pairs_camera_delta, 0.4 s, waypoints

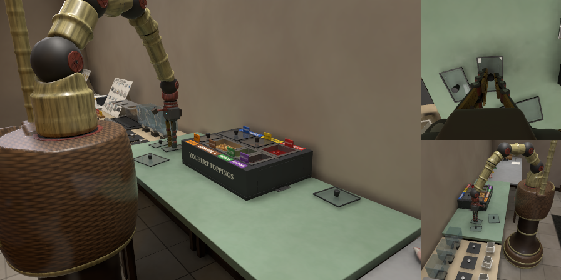R -178 14 1542, 3 96 29, 47 24 -85, 16. Base. Camera 491, -3 -96 -29

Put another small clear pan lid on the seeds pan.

position x=+58 y=-96 z=-110 rotation rx=-0.1 ry=-0.7 rz=-0.1 grip=-15 | base forward=+0 left=+0 turn_left=+0.0
